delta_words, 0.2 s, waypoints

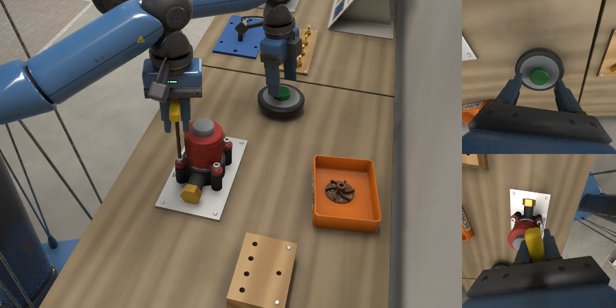R -89 551 649, 0 100 0, -100 0 -5, 22. L 129 639 900, 13 99 -9, 55 0 83, 66. Base. Camera 711, 1 70 72, 100 -2 0

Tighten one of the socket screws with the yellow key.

R right 0 ccw 27 close 22 L tipaway 0 B500500500
